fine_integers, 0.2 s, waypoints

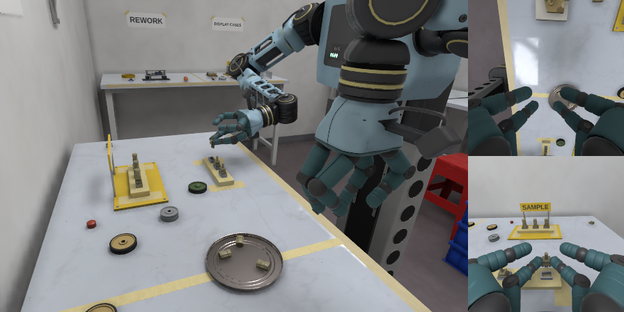R 416 -123 94, 97 0 -25, 0 -100 -1, 34, tips 19 -25 110, 19 25 110, -19 13 132, -19 -13 132. L 412 347 155, 0 0 -100, 100 3 0, 34, tips 19 25 110, 19 -25 109, -19 -20 131, -19 20 131. Base. Camera 647 564 343, -36 -85 -40, -93 37 4
41597,-12274,9446,-24756,186,-19197,3359,1857,-2501,10999,1857,2478,10954,-1857,1327,13173,-1857,-1281,13171,41200,34747,15508,-21900,-22499,27,3367,1857,2493,10955,1857,-2493,10923,-1857,-1966,13094,-1857,1973,13077,0,0,0

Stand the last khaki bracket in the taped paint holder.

41788,-12161,8509,-24793,24,-19384,3352,1857,-2512,11004,1857,2497,10964,-1857,363,12798,-1857,-356,12806,41213,34741,15497,-21895,-22493,20,3389,1857,2506,10960,1857,-2513,10933,-1857,-1939,13086,-1857,1948,13070,-6,-6,2
